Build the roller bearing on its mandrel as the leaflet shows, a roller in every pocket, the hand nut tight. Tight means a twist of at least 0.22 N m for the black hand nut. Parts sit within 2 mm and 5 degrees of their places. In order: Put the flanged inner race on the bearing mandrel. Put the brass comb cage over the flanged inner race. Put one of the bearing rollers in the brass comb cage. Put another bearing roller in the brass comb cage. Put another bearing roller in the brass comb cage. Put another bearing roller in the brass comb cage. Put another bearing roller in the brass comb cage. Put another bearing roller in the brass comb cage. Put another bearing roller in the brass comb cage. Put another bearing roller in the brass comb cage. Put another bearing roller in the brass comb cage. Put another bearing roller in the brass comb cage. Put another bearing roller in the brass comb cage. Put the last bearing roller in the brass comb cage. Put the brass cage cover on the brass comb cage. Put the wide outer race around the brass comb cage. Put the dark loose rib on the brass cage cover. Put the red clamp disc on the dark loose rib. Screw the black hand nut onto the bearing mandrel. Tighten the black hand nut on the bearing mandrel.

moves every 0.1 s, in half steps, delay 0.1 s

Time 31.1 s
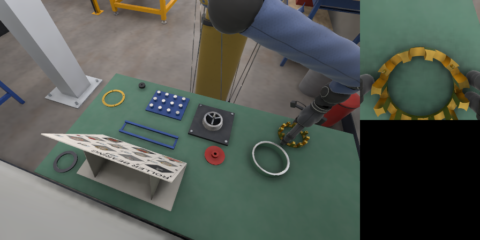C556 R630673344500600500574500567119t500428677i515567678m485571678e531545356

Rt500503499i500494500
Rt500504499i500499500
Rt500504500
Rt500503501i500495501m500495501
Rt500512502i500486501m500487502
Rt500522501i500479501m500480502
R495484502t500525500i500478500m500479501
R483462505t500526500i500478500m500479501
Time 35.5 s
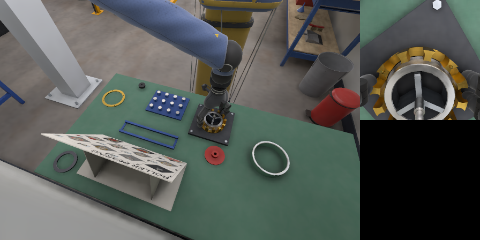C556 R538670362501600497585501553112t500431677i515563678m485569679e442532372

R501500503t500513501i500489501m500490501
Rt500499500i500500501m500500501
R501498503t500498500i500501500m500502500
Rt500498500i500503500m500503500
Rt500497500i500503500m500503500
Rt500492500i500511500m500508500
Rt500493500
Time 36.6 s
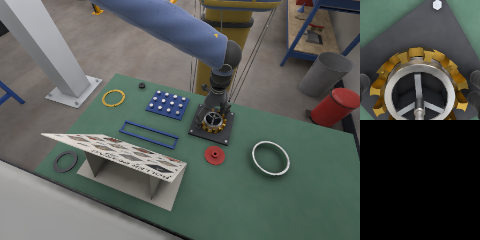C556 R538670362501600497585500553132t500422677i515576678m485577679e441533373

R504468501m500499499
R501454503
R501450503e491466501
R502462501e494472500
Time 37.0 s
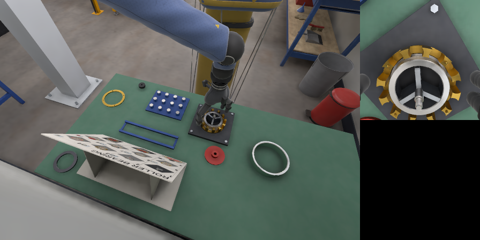C556 R538661362502600497585500553132t500422677i515576678m485576678e440527373

hold
R502496501
hold
hold
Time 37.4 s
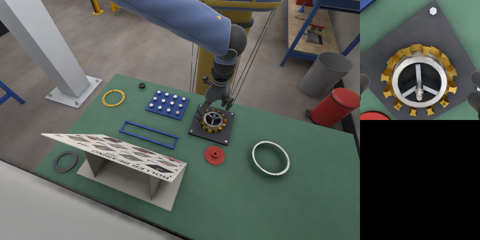C556 R538659362501600497585500553132t500422677i515576678m485576678e440525372

hold
hold
R504496501
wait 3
R478498507500506500500t500508500i500493500m500491500
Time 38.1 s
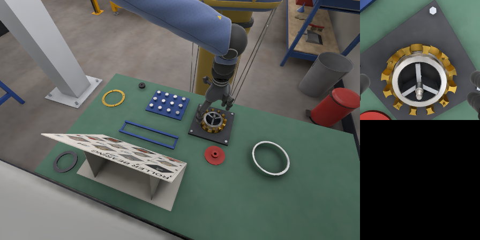C556 R538659362501600497585500553132t500422677i515576678m485576678e440525372

R452498515502514501500t500512500i500489500m500488500
R429498521502518501500t500511500i500489500m500488500
R415498525502520501500t500507500i500489500m500488500e420494558
R410498527502522501500t500504500i500489500m500487500e418488564
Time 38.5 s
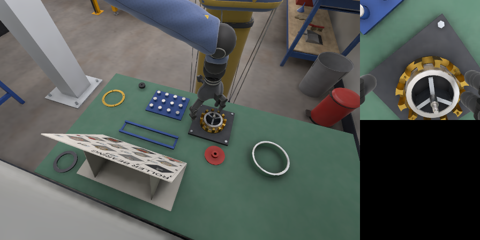C556 R525659365501600498590500544110t500433677i515566678m485564678e426525382

R412500526502522501500t500505500i500489500m500488500e421490567
R413504524502522501500t500507500i500489500m500488500
R415510523502522501500t500508500i500489500m500488500
R434522519502516501500t500509500i500488500m500488500
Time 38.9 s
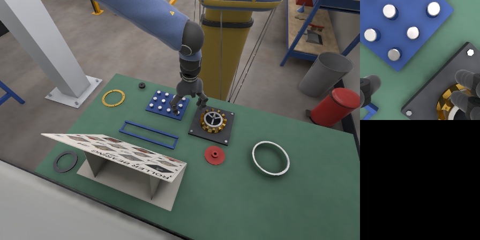C556 R505660370501600499596500528090t500439677i515553678m485550678e410524397

R457528514501510503500t500509500i500488500m500488500
R481516506501506503500t500509500i500488500m500488500
R497502501t500511500i500488500m500488500
Rt500512500i500487500m500488500
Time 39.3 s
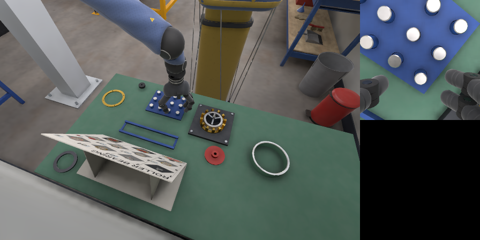C556 R496665372500600500598500521065t500450677i515539678m485536678e406526402

Rt500512500i500487500m500488500
Rt500512500i500487500m500490500
R501498503t500512500i500494500m500495500
Rt500513500i500495500m500497500
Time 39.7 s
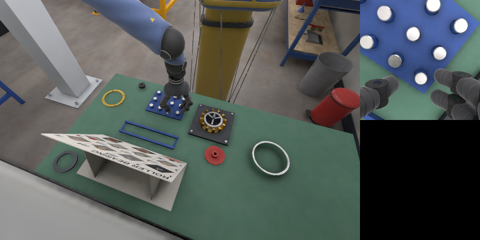C556 R496665372500600500598500521037t500464677i515524679m485523678e406526402

Ri500499500m500499500
Rt500505498i500493498m500494499
Rt500504500i500499500m500499500
Rt500507498i500495498m500496499
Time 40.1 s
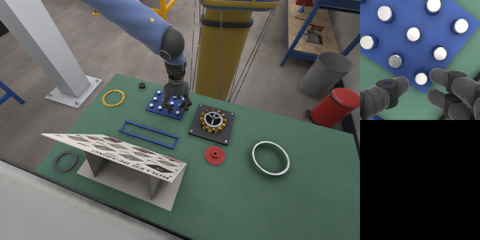C556 R496665372500600500598500521022t500475676i515520678m485519678e406526402

Rt500499501i500502501m500502501
R501506503t500501500i500499500m500499500
R499518504t500499501i500502501m500502501e499508502
R499524504
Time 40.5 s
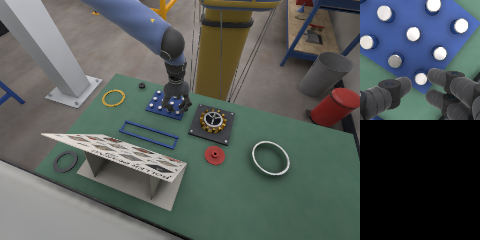C556 R496667372500600500598500521019t500477676i515519678m485519678e407527401

R500524500
R502516501m500501500
hold
R503498503
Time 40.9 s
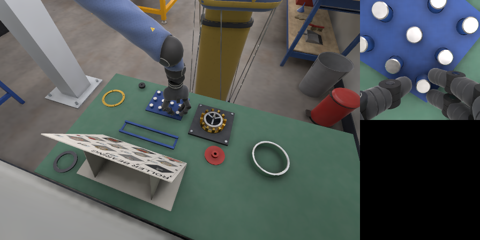C556 R496671372500600500598500521020t500478677i515520678m485520678e407529401

hold
Rt500501500i500499500m500499500
Rt500505500i500495500m500495500
hold
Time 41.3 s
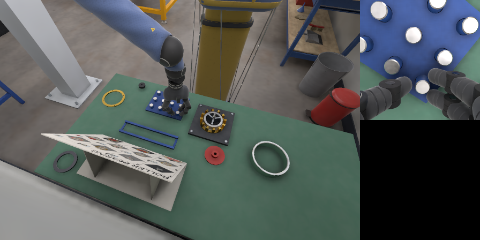C556 R496671372500600500598500521017t500479677i515519678m485519678e407529401

Rt500505500i500495500m500494500
Rt500505500i500495500m500494500
Rt500501500i500495500m500499500
Rt500501499i500499499m500498499
Rt500504498i500498499m500496498
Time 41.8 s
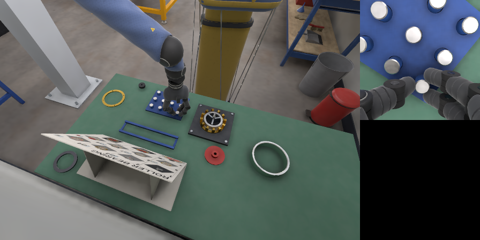C556 R496671372500600500598500521010t500482677i515514679m485516679e407529401

Ri500499499
R502492501
R504482501
R518472496500498500500i500498499
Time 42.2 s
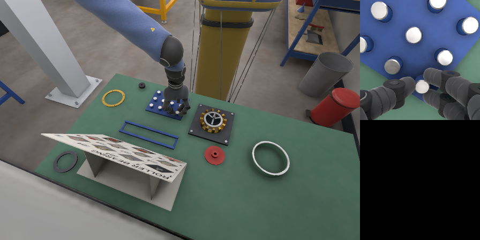C556 R496671372500600500598500521009t500483677i515514678m485515679e407529401

R542466490500494500500
R564462483499492502500e540486453
R577460481499490502500e553482442
R584460479500488500500e560480441
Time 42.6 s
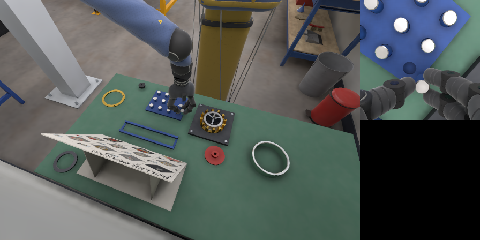C556 R506663369500600500597500525009t500483677i515514678m485515679e416525391

R585462477500488500500
R574478482499490502500
R556500486500492500500
R532508493500496500500
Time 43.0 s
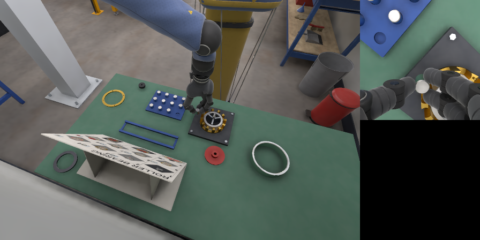C556 R523658365499600499594501533009t500483677i515514678m485515679e429524380

R513504498
hold
hold
R503498503
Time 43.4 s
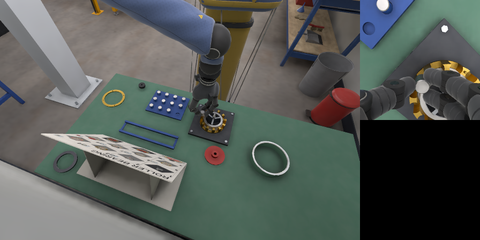C556 R525659364499600499594501534009t500483677i515514678m485515679e430525379

R504506501499500497500
R502512501499500496500
R501514503
R502512501
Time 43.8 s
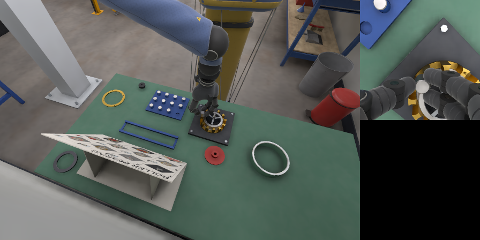C556 R526661364501600499594499534009t500483677i515514678m485515679e429527380

R502508501
hold
hold
hold
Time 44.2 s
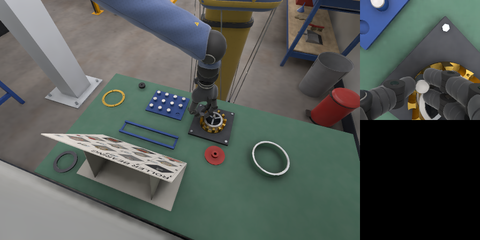C556 R526663364502600499594499534009t500483677i515514678m485515678e429528380

Rt500502500i500499500m500498500
Rt500501500i500499500m500499500
Rt500498500i500502500m500502500
Rt500497500i500503500m500503500
Rt500496500i500505500m500504500
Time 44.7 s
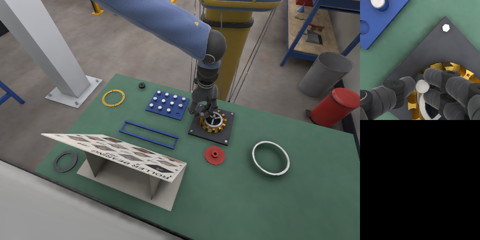C556 R525663364502600499594499534011t500482677i515515678m485516679e429528380

Ri500505500m500505500
Rm500503500
Rm500501500
Rm500500499
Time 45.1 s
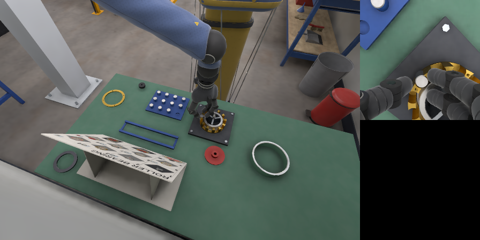C556 R525663364502600499594499534019t500478677i515520678m485521679e429528380

hold
R495486507
R486468516500504500500e478478515
R465468532500508500500e459478532
R442490549502512501500e439492550
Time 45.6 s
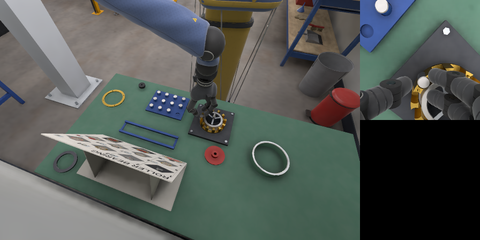C556 R523659366502600499595499532019t500478677i515520678m485520678e424524384

R427514561502514501500e428508565
R425528562501514503500e431520569
R434530555499514502500e441516564
R448524545499512502500e450512556
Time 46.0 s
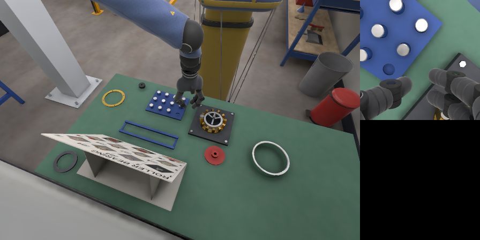C556 R506663379501600500597499522019t500478677i515520678m485521678e410527398

R468516531502508501500
R486506514
R499498504499500502500
hold
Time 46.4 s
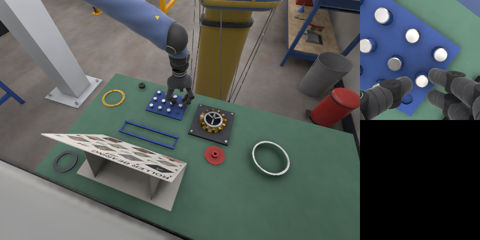C556 R500666384501600500598499517019t500478677i515520678m485520678e406528402

hold
R502508501
R502520501
R502522501
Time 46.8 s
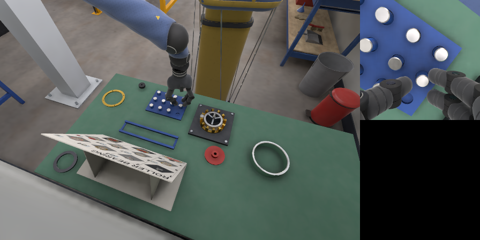C556 R500668384500600500598500518019t500478677i515520678m485520678e406530402

R504516501
R504508501
hold
hold
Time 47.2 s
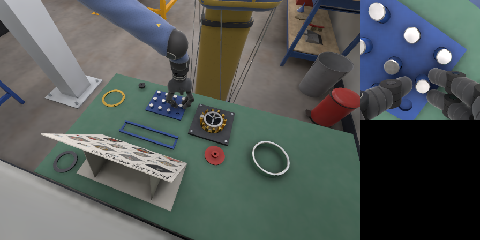C556 R500671383500600500598500518019t500478677i515520678m485521678e407532402

hold
Rt500506500i500495500m500495500
hold
Rt500506499i500495500
Rt500506500i500494500m500495500
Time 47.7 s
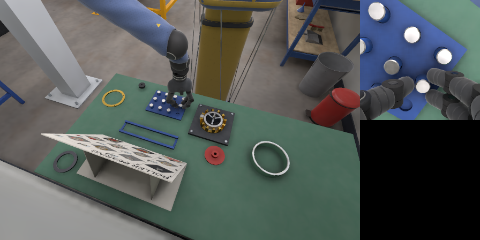C556 R500671383500600500598500518011t500483677i515516678m485517678e407532402

Rt500501500i500498500m500501500
Rt500504499i500498499m500498499
Rt500504497i500498498m500497498
Rt500504498m500497499
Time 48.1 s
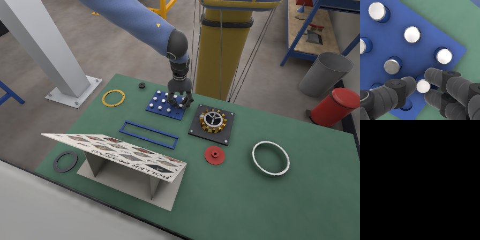C556 R500671383500600500598500518009t500484677i515515678m485517678e407532402

R502492501
R504484501500502500500t500503499
R511476493500508500500
R525474479500516500500
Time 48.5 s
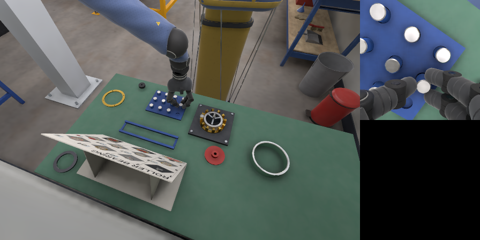C556 R500669383500600499599500515009t500485677i515515678m485517678e407531402

R535472468500524500500e526484469
R541472462502530501500
R543472458501534503500
R543474456499534502500i500497499m500497499
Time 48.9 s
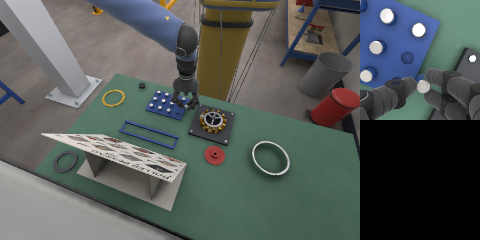C556 R509663374500600500600500493009t500484677i515515678m485517678e415528393

R545472457500534500500
R542472460500534500500
R545476459498532499500
R545482459500532500500e539496467
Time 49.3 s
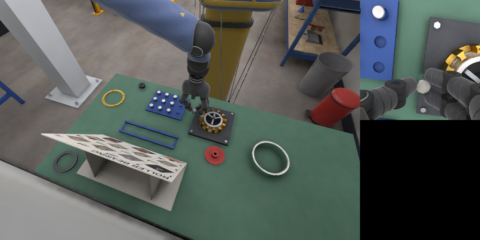C556 R518658364500600500594500467009t500484677i515515678m485516678e422527386

R539492461499530502500
R532508471497522501500
R519514483498514499500
R508506496
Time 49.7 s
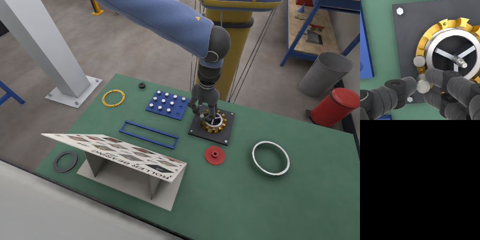C556 R525659357499600500587500451009t500484677i515515678m485516678e429528380

hold
hold
hold
R504502501498500499500
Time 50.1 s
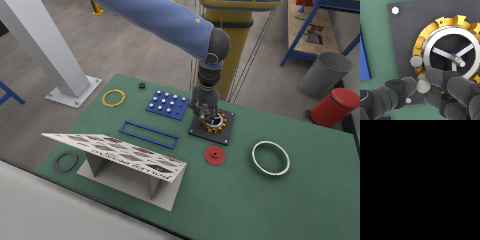C556 R525659357500600499587500450009t500484677i515515678m485516678e429528380

R504504501494500498500
R501508503
R501510503496500501500
R503510503
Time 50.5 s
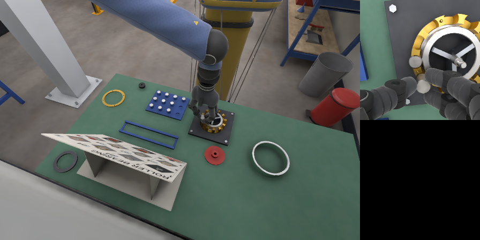C556 R525661357500600496587498450009t500484677i515515678m485516678e428530381

R503510503
hold
hold
hold
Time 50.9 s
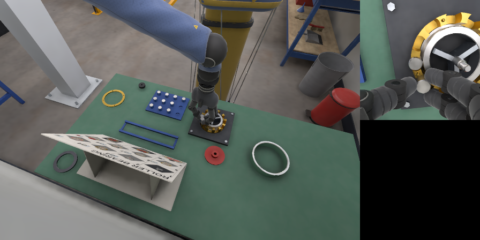C556 R525663357500600496587498450009t500484677i515515678m485516678e428532381

R502498501t500502500i500499500m500498500
Rt500501500i500499500m500499500
Rt500498500i500502500m500502500
Rt500497500i500503500m500503500
Rt500496500i500504500m500505500
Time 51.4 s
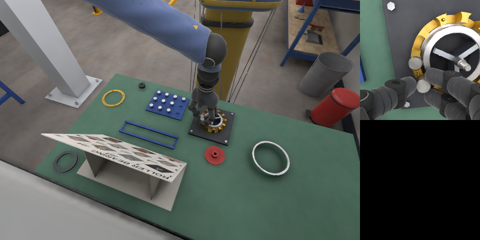C556 R525663357500600496587498450011t500483677i515516678m485517678e428532381

Rt500495500m500503500
Ri500502500
hold
hold
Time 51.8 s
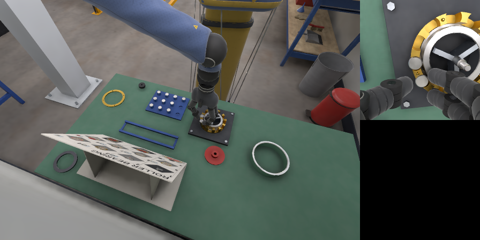C556 R525663357500600496587498450020t500478677i515520678m485521678e428532381

hold
R503484503
R503462503
R495456515500494500500e484472509
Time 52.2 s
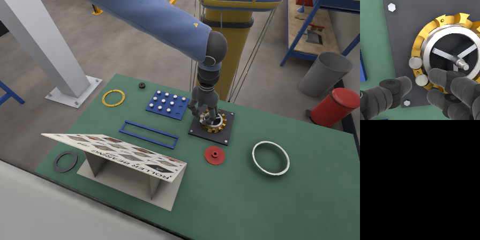C556 R525660357500600496587497450020t500478677i515520678m485521678e428530381

R482470538502482501500e472472518
R472490554502472501500
R468508561502468501500
R469516561501468503500
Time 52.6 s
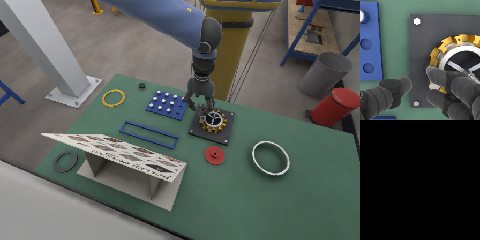C556 R519657368501600496595498468020t500478677i515520678m485521678e421526387

R469518561503468503500
R469520561504468501500
R471518562502468501500e463510538
R469518563502468501500e468508537
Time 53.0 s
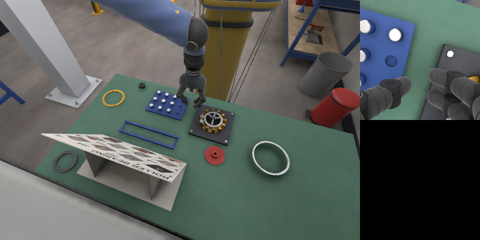C556 R511662381500600498600500492020t500478677i515520678m485521678e414529393

R469518561502468501500e464510540
R472516556502470501500e467510539
R477512547502476501500
R485508531502486501500
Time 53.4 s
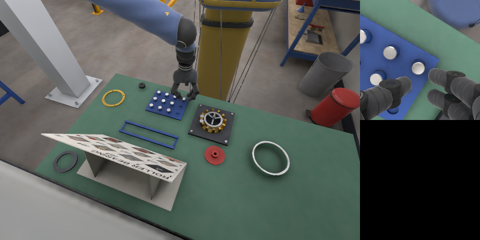C556 R505666393500600499599500515020t500478677i515520678m485521678e408531401

R497502514502494501500
R503496503500498500500
hold
hold
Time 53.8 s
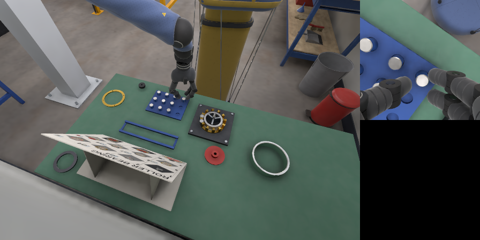C556 R504666395500600500598500518020t500478677i515520678m485521678e407531402

R502508501
R502520501
R501522503
R501516503
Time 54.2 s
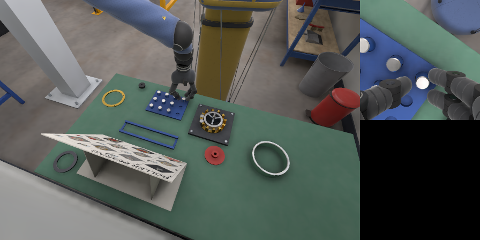C556 R504670395500600500598500518020t500478677i515520678m485521678e407534402

R502508501
hold
hold
Rt500505500i500495500m500495500
Rt500506500m500494500
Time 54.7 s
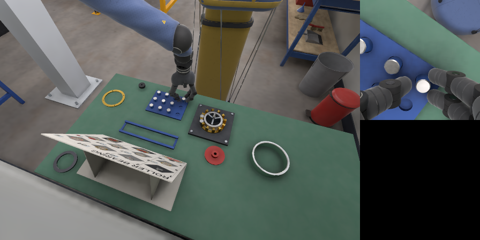C556 R504671395500600500598500518019t500478677i515519678m485520678e407535402

Rt500506500i500495500
Rt500506500i500494500m500494500
Rt500501500i500494500m500499500
Rt500504498i500498499m500497499
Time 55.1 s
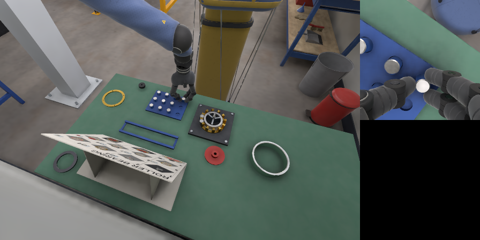C556 R504671395500600500598500518009t500483678i515515679m485515679e407535402

Rt500505497i500498498m500497498
R504488501i500499498
R506474496t500504499
R519464471499504502500t500503499i500497499e510472478
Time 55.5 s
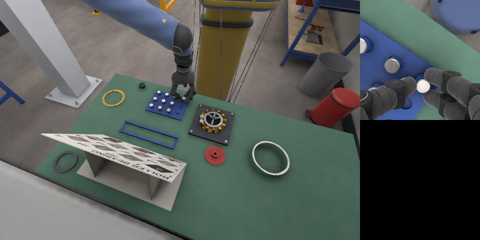C556 R504669394500600500598500518009t500484677i515515678m485515678e407534402

R533460444499508502500e529468460
R545462423502512501500e543472452
R550468414502512501500e545478450
R551470410499512502500e547484451
